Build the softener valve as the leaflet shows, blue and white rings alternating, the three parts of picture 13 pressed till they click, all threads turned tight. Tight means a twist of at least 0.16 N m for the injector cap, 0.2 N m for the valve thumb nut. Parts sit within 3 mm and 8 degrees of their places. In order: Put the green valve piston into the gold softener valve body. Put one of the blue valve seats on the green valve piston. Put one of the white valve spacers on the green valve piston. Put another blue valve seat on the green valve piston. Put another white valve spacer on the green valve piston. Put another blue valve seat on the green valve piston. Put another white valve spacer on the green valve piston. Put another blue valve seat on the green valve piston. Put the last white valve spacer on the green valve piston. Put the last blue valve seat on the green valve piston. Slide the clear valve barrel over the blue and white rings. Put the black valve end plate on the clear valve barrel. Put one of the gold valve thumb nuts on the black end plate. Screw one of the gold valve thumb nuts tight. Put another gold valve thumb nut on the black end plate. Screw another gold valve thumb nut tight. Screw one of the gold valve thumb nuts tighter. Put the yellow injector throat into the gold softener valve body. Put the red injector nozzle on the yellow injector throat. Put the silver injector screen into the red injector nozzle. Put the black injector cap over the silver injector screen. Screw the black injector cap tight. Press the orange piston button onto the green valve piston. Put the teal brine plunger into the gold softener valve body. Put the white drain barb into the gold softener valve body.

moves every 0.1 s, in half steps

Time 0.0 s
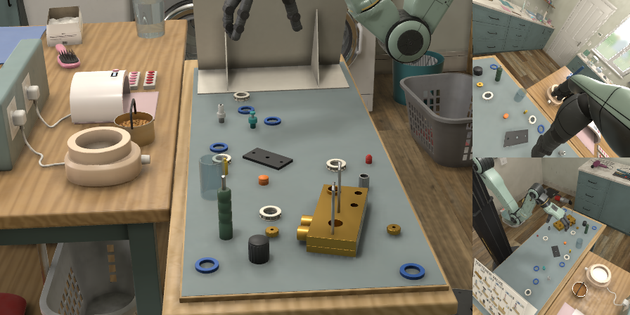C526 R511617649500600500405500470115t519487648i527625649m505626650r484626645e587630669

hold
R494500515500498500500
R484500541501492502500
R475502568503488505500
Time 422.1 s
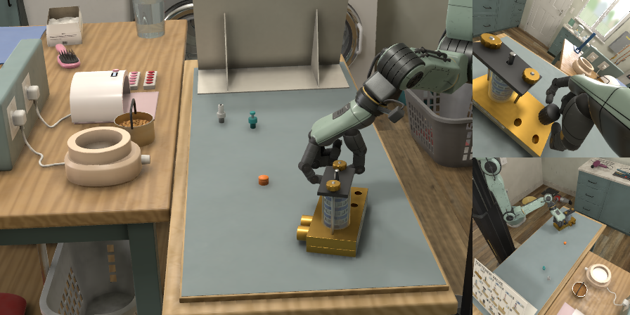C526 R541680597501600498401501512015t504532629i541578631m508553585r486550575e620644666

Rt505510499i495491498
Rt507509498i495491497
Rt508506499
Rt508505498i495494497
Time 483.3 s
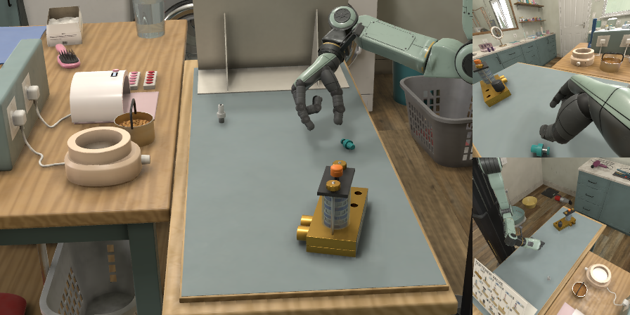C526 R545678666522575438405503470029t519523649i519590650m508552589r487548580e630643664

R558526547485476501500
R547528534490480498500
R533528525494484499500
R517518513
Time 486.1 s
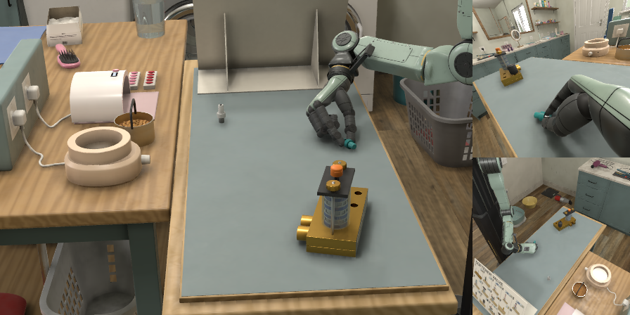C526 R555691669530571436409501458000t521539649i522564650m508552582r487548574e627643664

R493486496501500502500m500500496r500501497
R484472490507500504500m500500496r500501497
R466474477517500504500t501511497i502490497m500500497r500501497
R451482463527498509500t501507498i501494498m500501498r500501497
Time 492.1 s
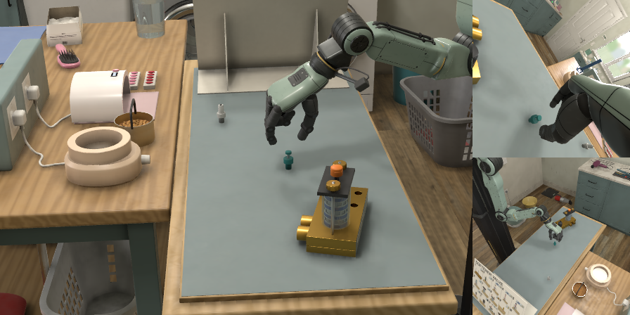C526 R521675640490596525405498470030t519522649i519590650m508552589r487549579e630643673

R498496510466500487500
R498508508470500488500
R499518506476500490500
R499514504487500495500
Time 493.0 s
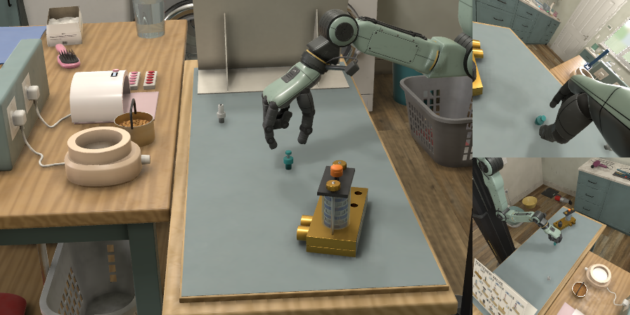C526 R521678641500600500405500470029t520523649i519589650m508552590r487549579e630643671

R500518498i500494500
R500522498t500505500i501493500
R500522500t500505500i501493500
R500518500t500505500i501493500
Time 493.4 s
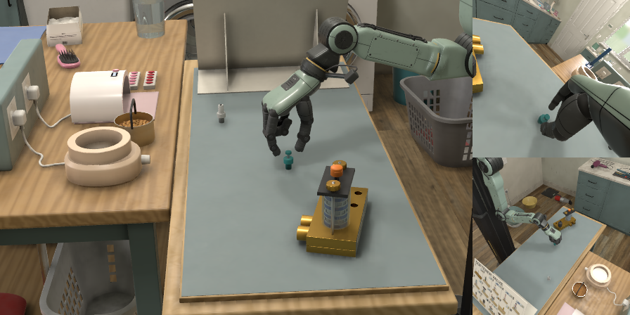C526 R521682641500600501405500470018t520529649i520580650m508552590r487549579e631643671

R500514500t500505500i501494500
R500510500t500506500i501494500
Rt500506500i501494500
Rt499506500i500494500
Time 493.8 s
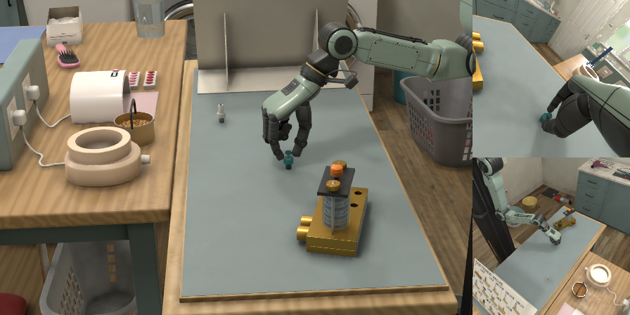C526 R521684641500600500405500470009t520535649i521574651m508552590r487549579e631643672

Rt499506500i500494500
Rt500506500i501494500
Rt501504499i501496499
Rt502510496i502490496m500500497r500500498
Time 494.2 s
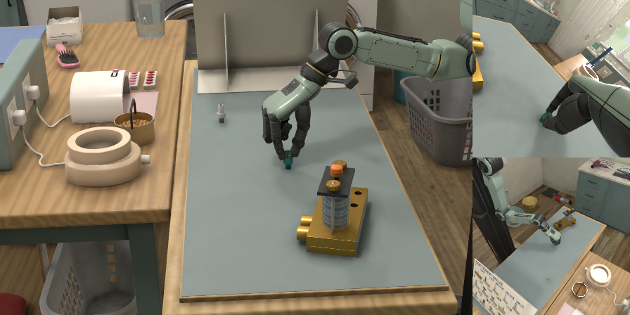C526 R521684641500600500405500470001t519540650i522569651m508552590r487549579e631643672

Rt502517494i502484493m500499496r500500496
Rt502518494i503482493
Rt502518494m500500496r500500497
Rm500500496r500500497
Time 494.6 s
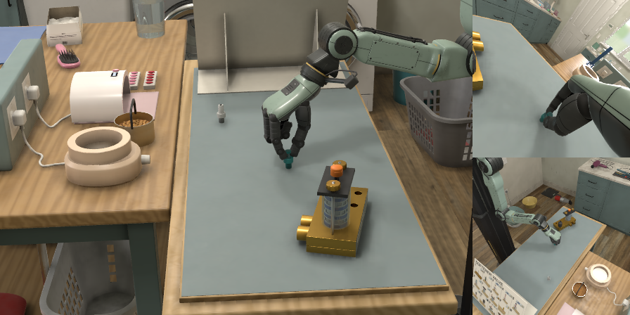C526 R521684641500600500405500470000t519542648i523567650m508552585r487549575e631643672

R500496500m500500496r500500497
R503480497498502500500m500500496r500501497
R504462491498504500500m500500496r500501497
R514452470500510500500
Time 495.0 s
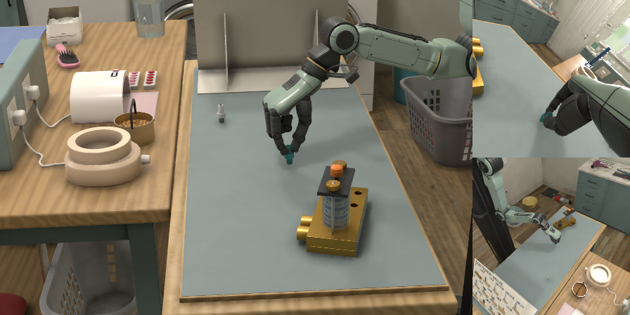C526 R522680640500600500404500471000t518542648i523567650m508552580r487550571e631643672

R523452448500518500500t504517494m500501497r500501497
R530458435500522500500
R533464432500522502500
R534466430500522502500m500501499r500501499
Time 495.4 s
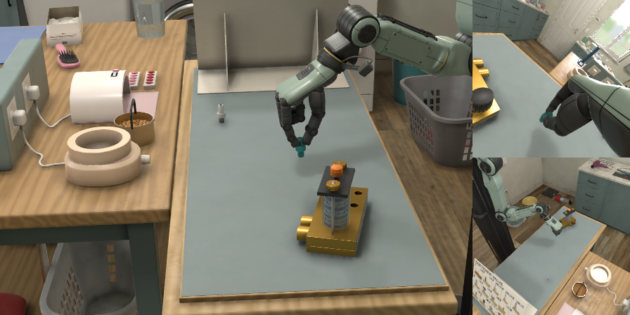C526 R528671626498600500401498486000t519542648i523567650m508553577r486551568e629643674

R533468432500524500500
R534468430500524500500
R535470426500526500500
R536470420500528498500
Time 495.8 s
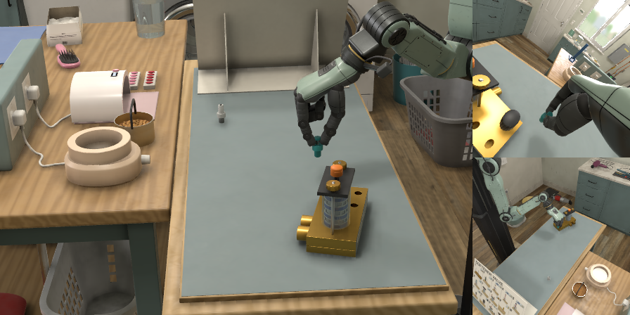C526 R536663611496600500400496506000t519542648i523567650m508554576r486552567e622644669

R537474416500530498500
R540480413500530498500
R542494414500528498500
R541512417500526498500
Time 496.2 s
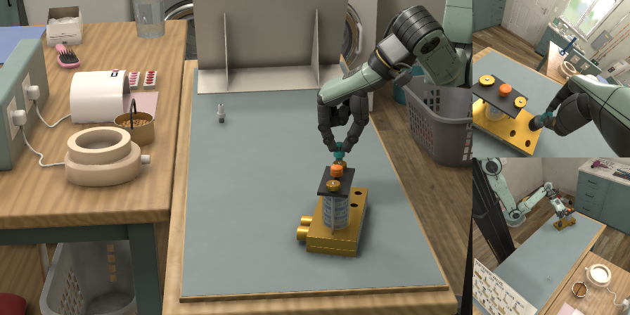C526 R545659592496600501404496529000t519542648i523567650m508554576r486552567e613642654

R531540440500518498500
R519562466500510498500
R508564485t505517495
R501552496
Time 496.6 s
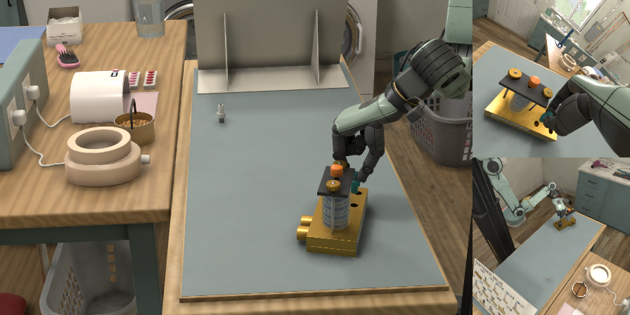C526 R550670582496600503408496538000t520542648i523567650m508554576r486552567e613641649

R500530500498500500500
hold
hold
hold
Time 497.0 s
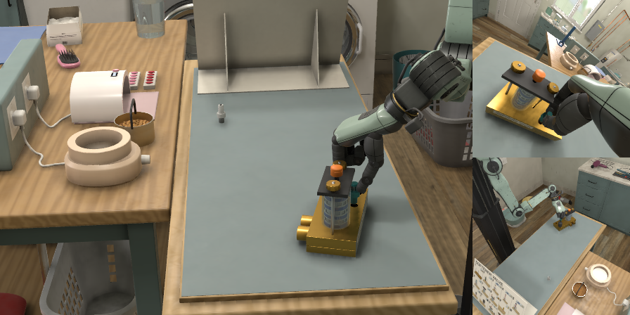C526 R550674582497600502408496538000t521542648i523567650m508554576r486552567e613641650

hold
R500502502502500499500
R501504502505500497500
R501506502
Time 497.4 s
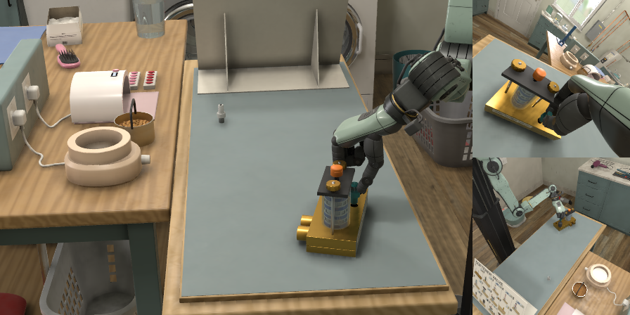C526 R550675583498600504408497538000t521542648i523567650m508554576r486552567e613641649

R500506500
R500506500
R500504500
R500506500
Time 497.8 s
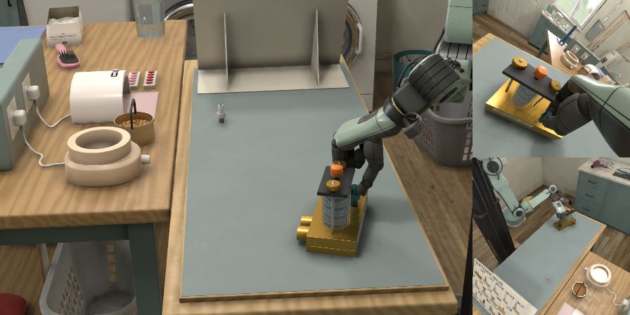C526 R550676583498600504408497538000t521542648i523567650m508554576r486552567e613641649

R500506500
R500506500
R500506500
R500508502
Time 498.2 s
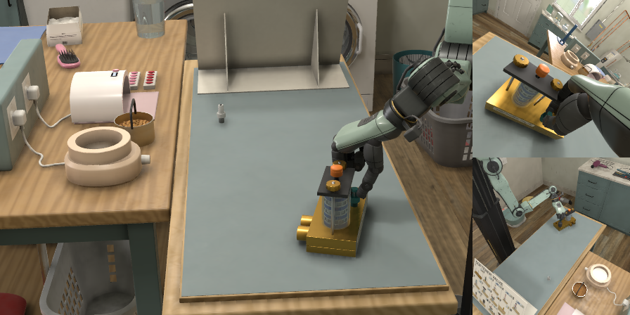C526 R550678583498600504408497538000t521542648i523567650m508554576r486552567e613641650

R500508502
R500506500
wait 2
R500500500
hold
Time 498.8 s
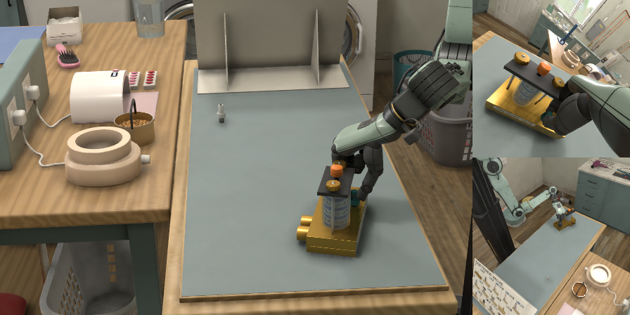C526 R550679583498600504408497538000t521542648i523567650m508554576r486552567e614641650

hold
R500504500t503521493i503480492
R500506500t503522492i503479491
R500508500i502478491
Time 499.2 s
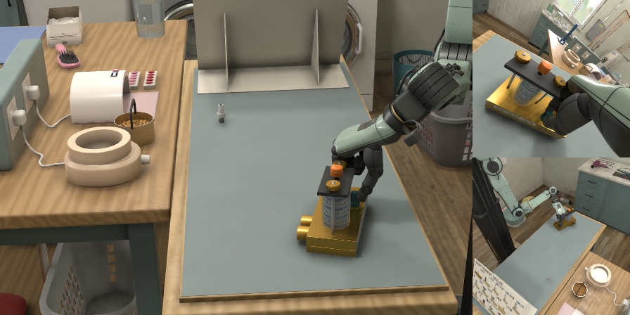C526 R550680583498600504408497538000t520542648i524567650m508554576r486552567e614642650

R500508500t504522492
R500510502
R500514502
R500518502
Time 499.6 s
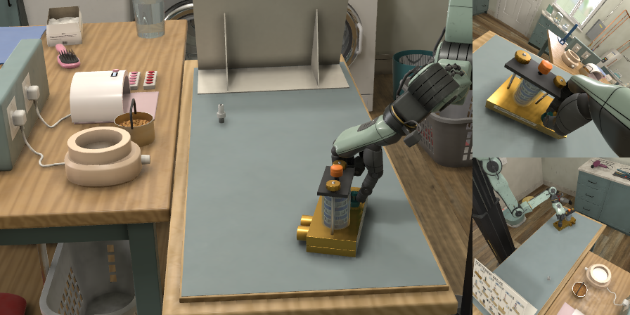C526 R550680582497600503408496538000t520542648i522566650m508554576r486552567e614641650

R502520500
R500522502t502523492
R500524502
hold
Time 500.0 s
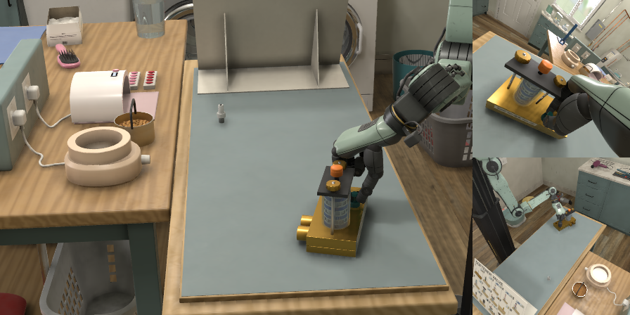C526 R550680582497600503408496539000t519542648i522566650m508554576r486552567e614641650

hold
R500520502
R500514502
R500510502
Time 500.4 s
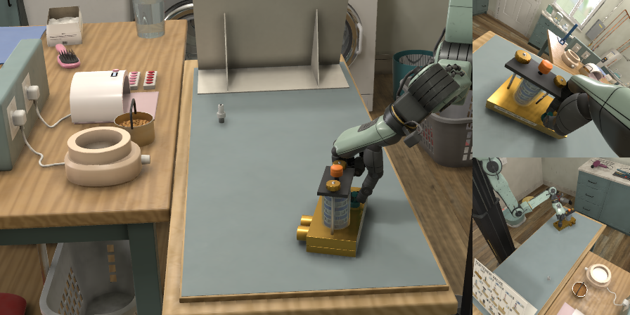C526 R550680582497600503408496539000t519542648i522566650m508554576r486552567e614642650

R500506502
R501504502
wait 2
R500500502
R500496502
hold
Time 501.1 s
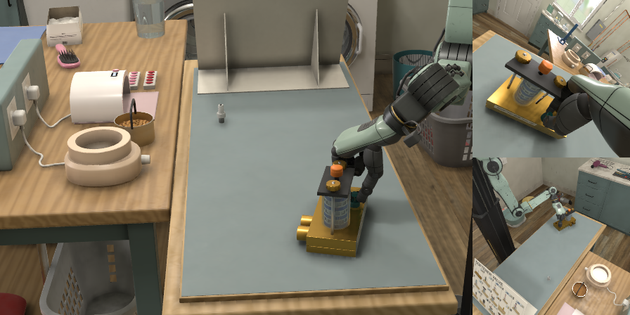C526 R550680582498600504408497538000t519542648i522566650m508554576r486552567e614642650

hold
Rt501512496i502489496
R500498502t500501500i500500501
Rt500499500i500501500
hold
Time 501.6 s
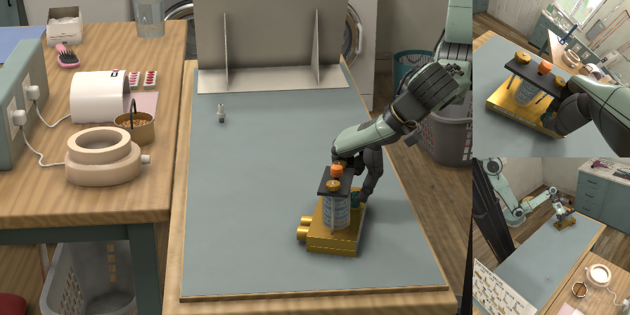C526 R550680583498600504408497538003t520539649i522568651m508554576r486552567e614641650

Rt500500499i500500499
Ri500501499
R502500500t500496500i499505500m500500501r500500501
R502496500t500492500i498512500m500501504r500498505
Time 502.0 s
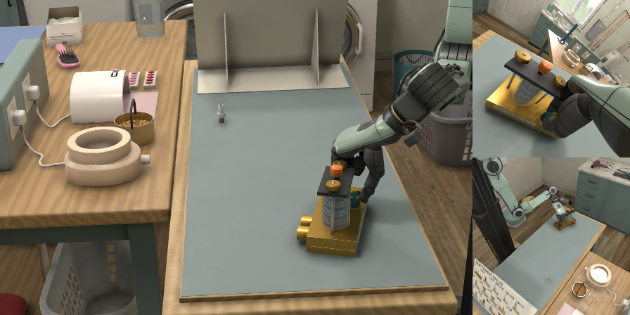C526 R550680583498600504408497538007t519537649i522571650m508554577r486551568e614642650

R500476502t500489500i498513500m500500506r500497508
R497452505500498500500t500490500i498512500m500498509r500497508
R484442525500492500500t500490500i499510500r500499506
R471446551500488500500i499508500m500500503r500500504
